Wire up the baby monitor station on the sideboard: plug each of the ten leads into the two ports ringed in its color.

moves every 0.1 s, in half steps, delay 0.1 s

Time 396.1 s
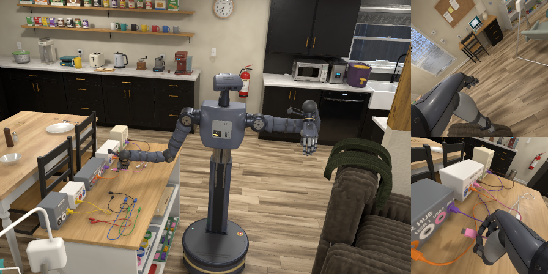C525 R359790727463593499513506599000t517536606i519553608m506544567r490541560l479540555e446763735 L633685619500600500515500599096t515512623i521394624m504394625r487393622l472396602e671686695

R475518509489520495500
R476514507495512496500
R480510506
R486506504
R494502502
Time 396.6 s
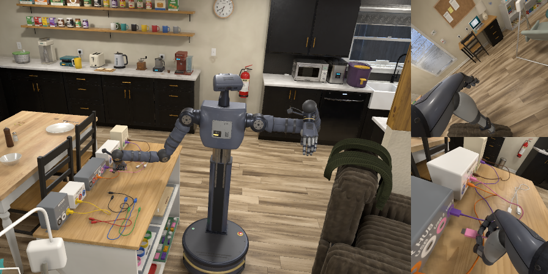C525 R353794729467594498527511596000t517536606i519553608m506544567r490541560l479540555e438759729 L633684619500600500515500599096t515512623i521394624m504394625r487393622l472396602e671686695

hold
R500500500
hold
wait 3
R493500500500502500500
R486502500
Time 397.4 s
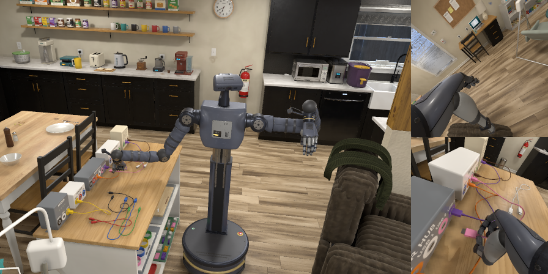C525 R352794729467594498527511596000t517536606i519553608m506544567r490541560l479540555e437759729 L633684619500600500515500599096t515512623i521394624m504394625r487393622l472396602e671686695

R477502501500502500500
R472504502500502500500
R471502503500502500500
R476500504
R481498503
